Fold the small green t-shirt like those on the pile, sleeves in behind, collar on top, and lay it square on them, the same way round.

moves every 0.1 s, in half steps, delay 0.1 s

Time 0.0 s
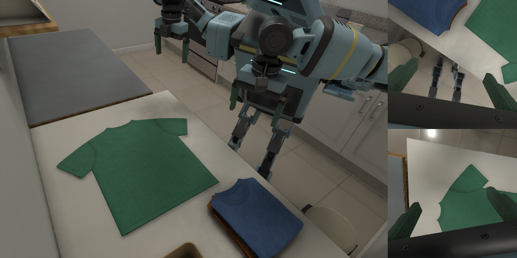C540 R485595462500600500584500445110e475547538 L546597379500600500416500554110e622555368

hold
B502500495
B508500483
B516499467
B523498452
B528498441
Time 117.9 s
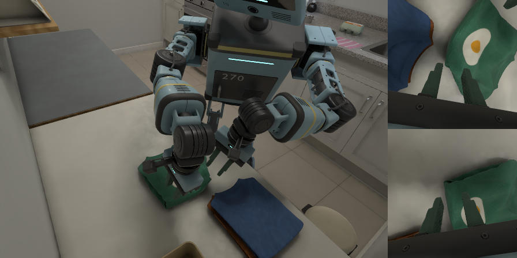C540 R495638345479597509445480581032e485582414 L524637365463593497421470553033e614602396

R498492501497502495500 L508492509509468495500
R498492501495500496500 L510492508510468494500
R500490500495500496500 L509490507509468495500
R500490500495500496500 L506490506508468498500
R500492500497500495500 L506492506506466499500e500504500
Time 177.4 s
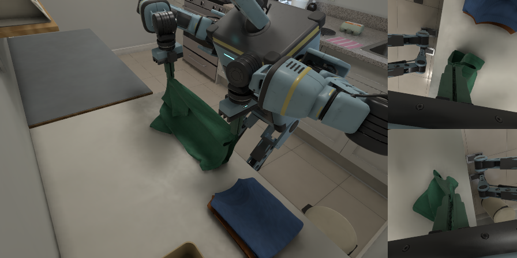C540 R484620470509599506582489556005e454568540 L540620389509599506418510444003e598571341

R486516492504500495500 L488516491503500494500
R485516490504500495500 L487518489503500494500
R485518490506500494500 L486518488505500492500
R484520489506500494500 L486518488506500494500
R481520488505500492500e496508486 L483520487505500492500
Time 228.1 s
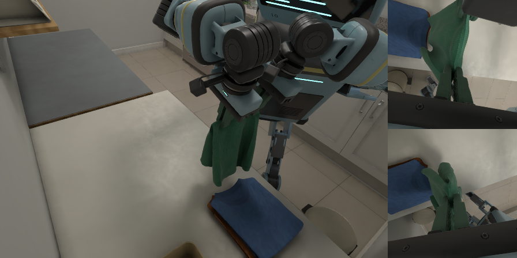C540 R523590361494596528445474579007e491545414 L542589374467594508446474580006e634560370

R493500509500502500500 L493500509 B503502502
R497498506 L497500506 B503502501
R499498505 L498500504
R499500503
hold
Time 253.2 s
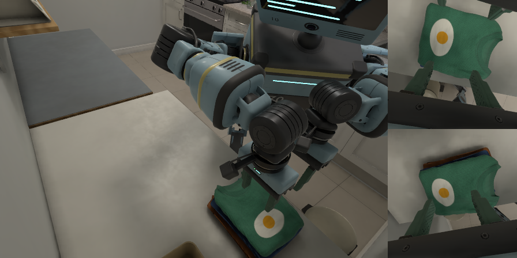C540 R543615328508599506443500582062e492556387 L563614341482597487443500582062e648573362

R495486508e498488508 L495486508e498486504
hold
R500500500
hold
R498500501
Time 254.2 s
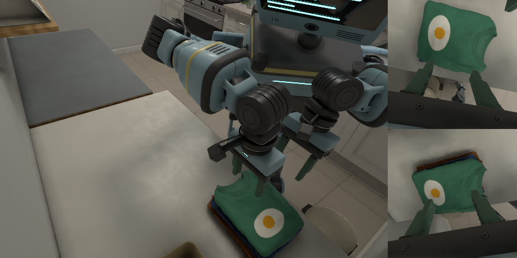C540 R536610334509600504443501582062e484554394 L565610345481597487443500582062e651569363

R461494532499500498500 L523496515
R458494534 L524494516
R455492538497500499500e451522538 L525494518
R452494540e451528538 L527496519
R450494541498500501500 L527494519
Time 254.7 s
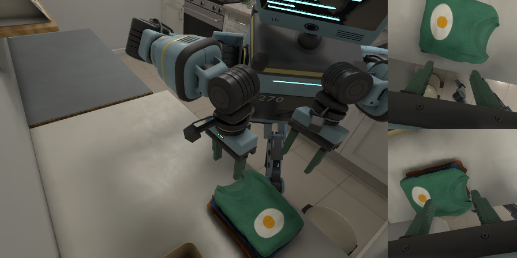C540 R526609343510599502443504582062e474558402 L571609350481597487443500582062e657569363

R452492540497500499500e457524544 L528494520
R451492543e457534544 L529494522
R450494541498500501500e461524548 L527494521
R452492540497500499500 L527494519
R453492539 L527494519
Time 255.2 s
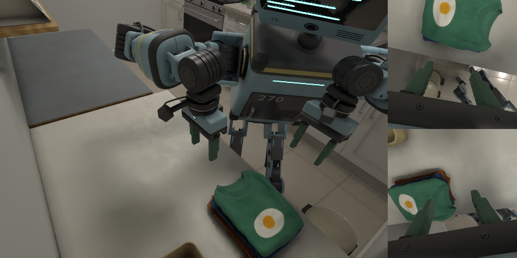C540 R511606356510599500443506582062e460566418 L580607355481597487443500582062e666568363

R455494538498500501500 L525494518
R457494537498500501500e474530543 L524496516
R460494535499500498500e479532538 L524496516
R463496531499500498500 L521496516
R465494528 L518496515
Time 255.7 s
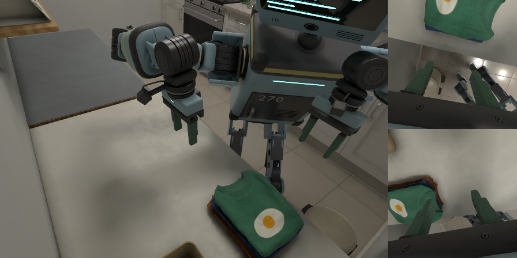C540 R500605365511599498443508582062e454572428 L586606360481597487443500582062e672567364

R470494525498500501500 L517496513
R475496520 L515498510
R484498512 L509498504
L503500501
L500500500
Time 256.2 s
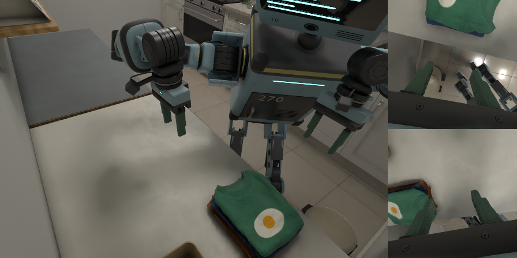C540 R494604371511599497443509582062e451576435 L590605362481597487443500582062e675567365

hold
hold
hold
hold
hold
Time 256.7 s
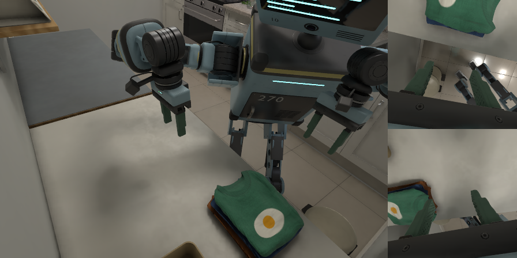C540 R494604370511599497443509582062e451576435 L589605362482597487443500582062e675567365

hold
hold
hold
hold
hold
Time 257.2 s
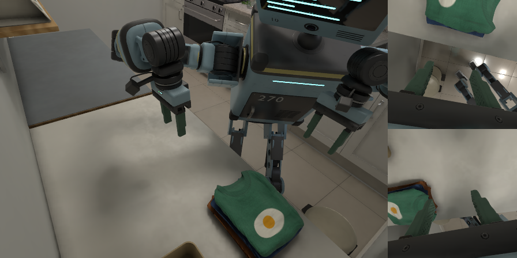C540 R494604370511599497443508582062e451576435 L589605362482597487443500582062e675567365

done
